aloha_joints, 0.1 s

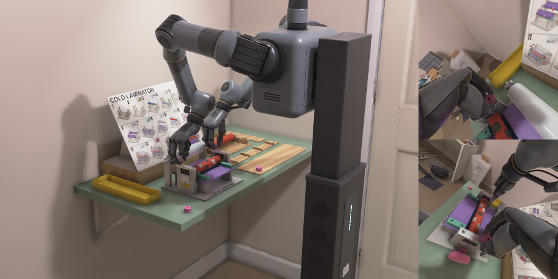R joints 82 67 -126 107 -17 13 79, 442 -122 125, 0 0 -100, 17 99 0, 16, tips 18 29 124, 25 62 124, 6 63 124, -13 42 57. L joints 102 20 -127 88 -84 73 -18, 447 88 125, 0 0 -100, -16 -99 0, 16, tips 16 -29 123, 25 -63 125, 6 -62 124, -13 -42 57. Torso joints 759. Base. Camera -740 1518 799, 57 -77 -31, -80 -59 0
[1.781, 0.352, -2.216, 1.536, -1.473, 1.273, -0.310, 0.17, 0.016, -0.029, 0.123, 0.025, -0.063, 0.125, 0.006, -0.062, 0.124, -0.013, -0.042, 0.057, 1.423, 1.161, -2.200, 1.861, -0.290, 0.227, 1.379, 0.17, 0.018, 0.029, 0.124, 0.025, 0.062, 0.124, 0.006, 0.063, 0.124, -0.013, 0.042, 0.057, 0.759, 0.000, 0.000, 0.000]

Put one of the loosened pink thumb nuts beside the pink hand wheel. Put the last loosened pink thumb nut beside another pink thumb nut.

[1.691, 0.378, -2.174, 1.374, -1.264, 1.383, -0.147, 0.01, 0.020, -0.050, 0.116, 0.024, -0.051, 0.121, 0.006, -0.053, 0.121, -0.013, -0.042, 0.057, 1.451, 1.041, -2.181, 1.663, -0.367, 0.603, 1.167, 0.02, 0.017, 0.047, 0.118, 0.025, 0.057, 0.123, 0.006, 0.055, 0.122, -0.013, 0.042, 0.056, 0.759, 0.000, 0.000, 0.000]
